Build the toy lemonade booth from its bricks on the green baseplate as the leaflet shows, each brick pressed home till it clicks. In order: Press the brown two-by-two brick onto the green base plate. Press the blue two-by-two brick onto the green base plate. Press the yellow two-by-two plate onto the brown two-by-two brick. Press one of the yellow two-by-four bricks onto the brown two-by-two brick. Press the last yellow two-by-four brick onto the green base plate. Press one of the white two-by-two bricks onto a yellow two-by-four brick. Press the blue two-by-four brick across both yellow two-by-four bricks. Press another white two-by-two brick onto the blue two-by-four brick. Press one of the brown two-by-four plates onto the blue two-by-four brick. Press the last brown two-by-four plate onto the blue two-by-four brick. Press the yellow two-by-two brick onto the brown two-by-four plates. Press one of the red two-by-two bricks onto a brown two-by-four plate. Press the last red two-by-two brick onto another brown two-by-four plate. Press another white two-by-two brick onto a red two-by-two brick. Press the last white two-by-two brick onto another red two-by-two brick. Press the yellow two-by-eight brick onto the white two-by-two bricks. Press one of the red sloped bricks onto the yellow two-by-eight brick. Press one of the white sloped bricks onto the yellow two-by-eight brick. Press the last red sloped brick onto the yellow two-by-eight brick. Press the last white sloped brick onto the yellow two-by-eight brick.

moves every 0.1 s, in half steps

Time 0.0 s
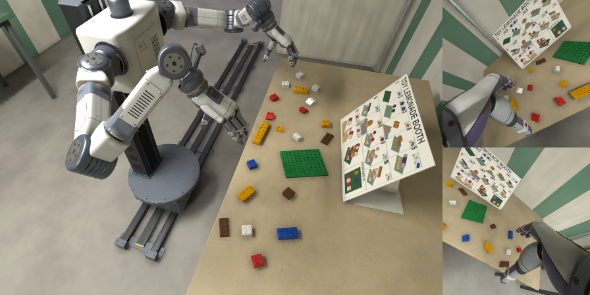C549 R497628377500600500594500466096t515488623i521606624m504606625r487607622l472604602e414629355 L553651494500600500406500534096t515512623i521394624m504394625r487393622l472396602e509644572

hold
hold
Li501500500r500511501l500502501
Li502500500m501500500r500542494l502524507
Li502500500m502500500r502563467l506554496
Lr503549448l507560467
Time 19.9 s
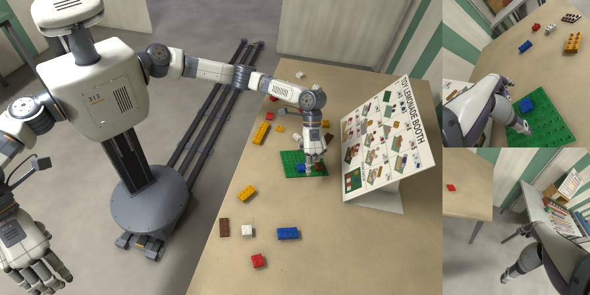C549 R407642299500600500564500423096t515488623i521606624m504606625r487607622l472604602e324642322 L568694400500600499494501600071t515512623i515395624m506457576r490460566l478461559e516660483

L499492506500502500500t500489501i500511501
L495480520500506500500m500500499
L491478546500512500500t500488500i500513499
L483490574500520500500t500490495i500513488
L479506595500526500500t500489489i501514483
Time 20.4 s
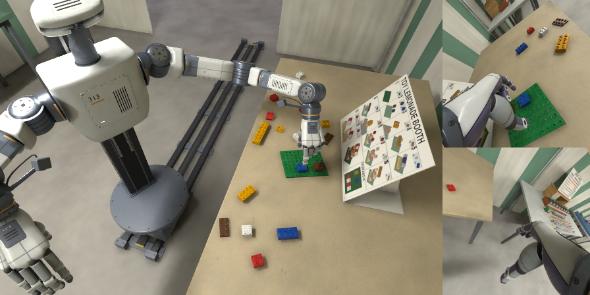C549 R407642298500600500564500423096t515488623i521606624m504606625r487607622l472604602e324642322 L566691408500600499502501600046t516496623i515414622m506456574r490460566l478461559e515659490

L478516606500530500500t500489484i501510486
L475520609500532500500i500503494
L475522609502532501500t500495493i500501499
L475524609502532501500t500496499i500503499m500500499
L475524609502532501500t500498499i500501500m501500500
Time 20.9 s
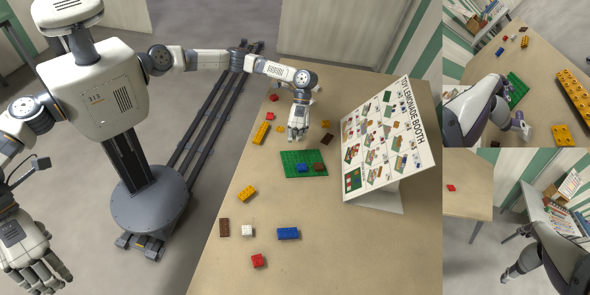C549 R407642299500600500564500423096t515488623i521606624m504606625r487607622l472604602e324642322 L561696434501600500528500596028t516483607i516424608m506457574r490460566l478461559e510655510

L476524600500530500500
L480524586500526500500i500499500
L485524563502520501500m499500500
L491520541502512501500
L495516520502506501500
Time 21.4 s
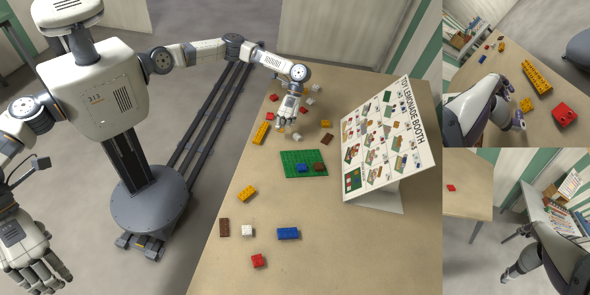C549 R407642299500600500564500423096t515488623i521606624m504606625r487607622l472604602e324642322 L556702454501600500547500588027t516482607i516424607m506457574r490460566l478461559e506648521

L499508509
hold
hold
hold
L498518499499500502500
L498536499
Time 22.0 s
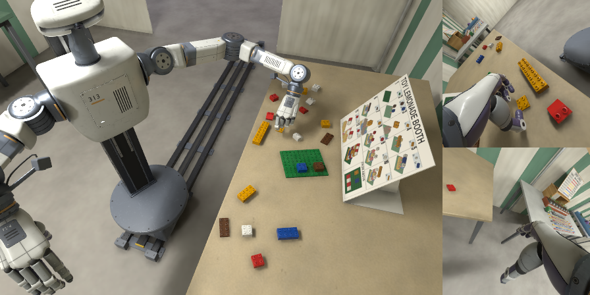C549 R407642299500600500564500423096t515488623i521606624m504606625r487607622l472604602e324642322 L556704455500600500548500588027t516482607i516424607m506457574r490460566l478461559e505648521

L498542499499502502500
L500534500e501508494
L498524499
L500516500
hold
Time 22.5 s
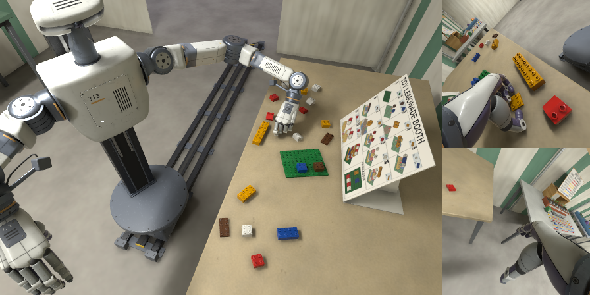C549 R407642299500600500564500424096t515488623i521606624m504606625r487607622l472604602e324642322 L556711454500600499548501588027t516482607i516424607m506457574r490460566l478461559e506650520

hold
hold
Lt501495500i500505501
L500504500
hold
L501504503i500505500
